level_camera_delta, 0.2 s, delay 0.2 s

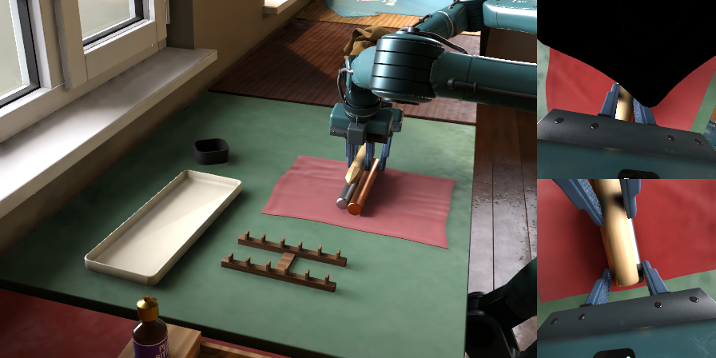R 223 578 1199, -11 94 -32, -95 0 33, 51. L 193 542 1126, 8 97 24, 94 0 -34, 25. Base. Camera 1380, 1 46 89, 100 -2 0

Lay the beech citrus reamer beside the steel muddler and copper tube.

R500500500500500500499 L502516506500499500515
